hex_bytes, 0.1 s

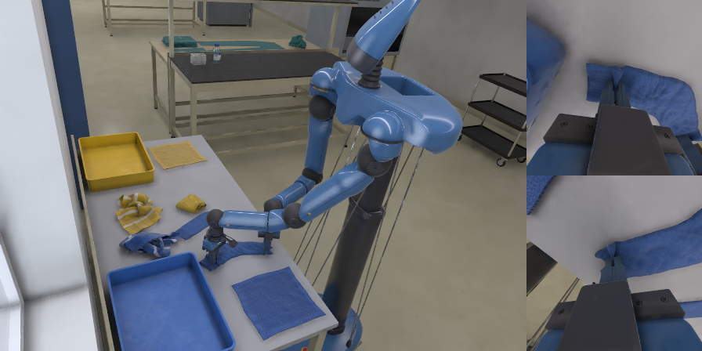R 146 1205 1294, 0 100 0, -100 0 0, 3. L -82 1206 1194, 0 100 0, 59 0 81, 8. Base. Camera 2045, 6 54 84, 99 -11 0

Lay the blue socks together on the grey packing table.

8017FD787800800800FAE7FF802780800800800F74800800800
